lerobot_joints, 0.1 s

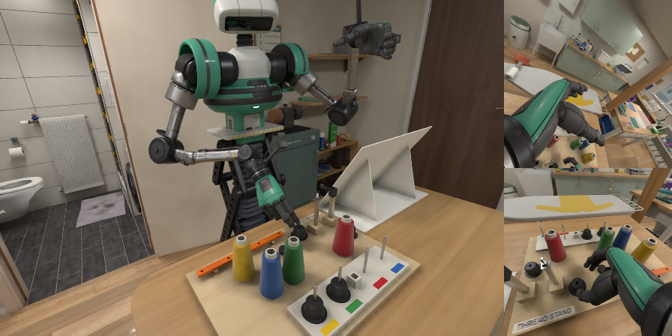R joints -13 27 -24 122 -10 -58 85, 405 -130 86, 29 44 -85, 83 -56 0, 49, tips 15 15 124, 23 79 126, 7 79 125, -10 40 66, -22 39 60. L joints 41 26 -17 127 49 -73 91, 467 25 532, 16 -94 -29, -98 -18 4, 96, tips 15 12 123, 21 -106 124, 4 -106 125, -13 -107 122, -28 -104 102. Torso joints 428. Base. Camera 842 -545 464, -78 51 -36, 56 83 -5
{"right_j1.pos": -13.1, "right_j2.pos": 27.3, "right_j3.pos": -24.4, "right_j4.pos": 122.2, "right_j5.pos": -9.7, "right_j6.pos": -58.3, "right_j7.pos": 85.0, "right_grip.pos": 51, "right_thumb_x.pos": 15.2, "right_thumb_y.pos": 14.8, "right_thumb_z.pos": 124.4, "right_index_x.pos": 23.4, "right_index_y.pos": 78.6, "right_index_z.pos": 125.9, "right_middle_x.pos": 6.6, "right_middle_y.pos": 78.9, "right_middle_z.pos": 125.3, "right_ring_x.pos": -9.9, "right_ring_y.pos": 40.4, "right_ring_z.pos": 66.2, "right_little_x.pos": -21.7, "right_little_y.pos": 38.7, "right_little_z.pos": 59.7, "left_j1.pos": 41.2, "left_j2.pos": 25.8, "left_j3.pos": -16.6, "left_j4.pos": 126.6, "left_j5.pos": 49.5, "left_j6.pos": -72.5, "left_j7.pos": 90.8, "left_grip.pos": 100, "left_thumb_x.pos": 15.1, "left_thumb_y.pos": 12.0, "left_thumb_z.pos": 123.1, "left_index_x.pos": 21.1, "left_index_y.pos": -105.6, "left_index_z.pos": 124.2, "left_middle_x.pos": 4.0, "left_middle_y.pos": -106.2, "left_middle_z.pos": 125.3, "left_ring_x.pos": -12.6, "left_ring_y.pos": -106.9, "left_ring_z.pos": 121.5, "left_little_x.pos": -28.1, "left_little_y.pos": -104.4, "left_little_z.pos": 102.2, "t1.pos": 428.1, "forward.pos": 0.0, "left.pos": 0.0, "turn_left.pos": 0.0}

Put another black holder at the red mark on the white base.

{"right_j1.pos": -13.1, "right_j2.pos": 26.9, "right_j3.pos": -24.7, "right_j4.pos": 121.6, "right_j5.pos": -10.2, "right_j6.pos": -57.9, "right_j7.pos": 85.1, "right_grip.pos": 51, "right_thumb_x.pos": 15.3, "right_thumb_y.pos": 14.6, "right_thumb_z.pos": 124.4, "right_index_x.pos": 23.4, "right_index_y.pos": 78.7, "right_index_z.pos": 125.9, "right_middle_x.pos": 6.6, "right_middle_y.pos": 78.9, "right_middle_z.pos": 125.2, "right_ring_x.pos": -9.9, "right_ring_y.pos": 40.5, "right_ring_z.pos": 66.3, "right_little_x.pos": -21.5, "right_little_y.pos": 38.6, "right_little_z.pos": 59.8, "left_j1.pos": 41.1, "left_j2.pos": 25.8, "left_j3.pos": -16.6, "left_j4.pos": 126.7, "left_j5.pos": 49.4, "left_j6.pos": -72.5, "left_j7.pos": 90.9, "left_grip.pos": 100, "left_thumb_x.pos": 15.0, "left_thumb_y.pos": 12.0, "left_thumb_z.pos": 123.1, "left_index_x.pos": 21.1, "left_index_y.pos": -105.6, "left_index_z.pos": 124.2, "left_middle_x.pos": 4.0, "left_middle_y.pos": -106.2, "left_middle_z.pos": 125.3, "left_ring_x.pos": -12.6, "left_ring_y.pos": -106.9, "left_ring_z.pos": 121.5, "left_little_x.pos": -28.1, "left_little_y.pos": -104.4, "left_little_z.pos": 102.2, "t1.pos": 428.1, "forward.pos": 0.2, "left.pos": -0.1, "turn_left.pos": 0.0}
